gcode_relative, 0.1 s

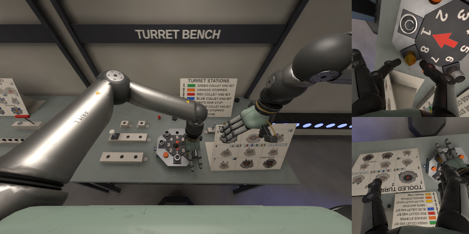R 373 -265 354, 0 0 -100, 0 100 0, 126, tips 0 -75 145, 23 74 147, 0 74 147, -23 74 147. L 407 -79 116, -6 1 -100, 96 27 -6, 40, tips 0 30 145, 23 -101 131, 0 -28 147, -23 -98 133. Base. Head 0 50. Camera 133 -3 752, 64 0 -77, 0 -100 0

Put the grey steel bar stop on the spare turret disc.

T2 G91 G1 X3.3 Y12.8 Z14.4 A0.0 B-0.3 C0.0 S45.8
T2 M100 (index) 0.0 -1.3 -1.2
